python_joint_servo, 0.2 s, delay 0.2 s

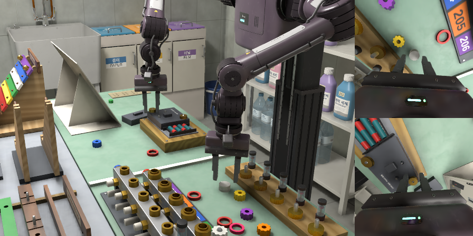R joints 102 15 -124 91 -59 11 -83, 482 -61 80, -1 0 -100, 94 -35 -1, 30. L joints 97 67 -125 94 -61 1 -10, 446 403 40, 1 0 -100, 81 -59 1, 44. Torso joints 753. Base. Camera 981 1291 613, -38 -85 -37, -91 40 0
right.servo_j([1.782, 0.255, -2.165, 1.591, -1.027, 0.198, -1.455])
right.gripper.move(0.030)
left.servo_j([1.696, 1.164, -2.174, 1.638, -1.069, 0.014, -0.170])
left.gripper.move(0.044)
torso.move(0.753)
base.move(0.000, 0.000, 0.000)

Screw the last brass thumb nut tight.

right.servo_j([1.777, 0.238, -2.174, 1.516, -1.020, 0.226, -1.502])
right.gripper.move(0.029)
left.servo_j([1.697, 1.164, -2.173, 1.641, -1.071, 0.013, -0.168])
